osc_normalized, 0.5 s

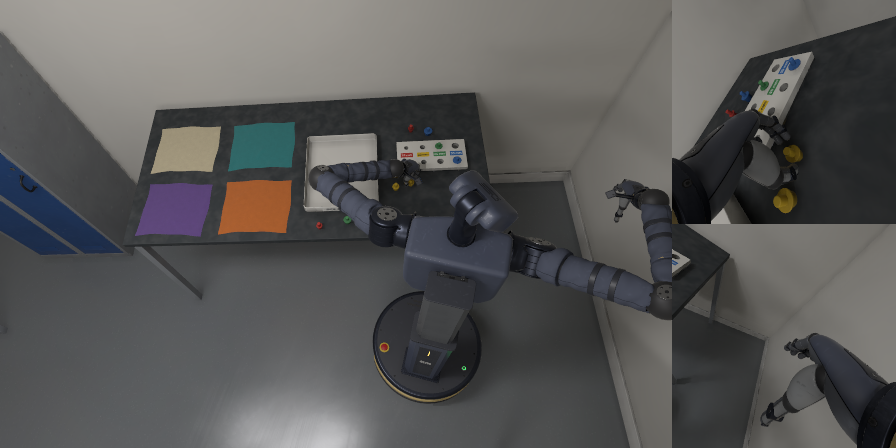R 374 -483 336, 0 0 -100, 100 0 0, 96, tips 15 -12 123, 21 106 124, 4 106 125, -13 107 122, -28 104 102. L 507 216 43, 0 0 -100, -92 39 0, 40, tips 15 -19 124, 23 -74 125, 6 -74 125, -10 -41 66, -22 -39 60. Base. Camera -574 76 1734, 42 21 -88, 27 -96 -9

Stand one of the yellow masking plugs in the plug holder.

[0.000, 0.000, 0.000, 0.000, 0.000, 0.000, -1.00, 0.000, 0.000, 0.000, 0.000, 0.000, 0.000, 0.000, 0.000, 0.000, 0.000, 0.000, 0.000, 0.000, 0.000, 0.000, 0.000, 0.000, -0.003, 0.000, 0.000, 0.000, 0.38, 0.000, -0.032, 0.000, 0.000, 0.037, 0.000, 0.000, 0.048, 0.002, 0.000, 0.000, 0.000, 0.000, 0.000, 0.000, 0.000, 0.000, 0.000]
